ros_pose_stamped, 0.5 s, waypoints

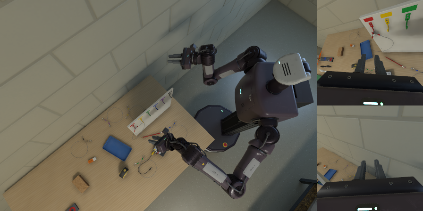R 557 -194 1294, 93 -16 -34, -17 -98 0, 22. L 649 247 1161, 72 -20 -66, -60 -66 -45, 22. Base. Camera 604 356 2186, 1 -29 -96, -100 -2 -1
right_pose: {position: {x: 0.5573, y: -0.1943, z: 1.2944}, orientation: {x: 0.816, y: -0.070, z: 0.571, w: 0.051}}
right_gripper: {position: 0.0221}
left_pose: {position: {x: 0.6493, y: 0.2465, z: 1.1609}, orientation: {x: -0.817, y: 0.405, z: -0.403, w: 0.077}}
left_gripper: {position: 0.0225}
base: {forward: 0.0000, left: 0.0000, turn_left: 0.000}

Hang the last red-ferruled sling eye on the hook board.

finished: true
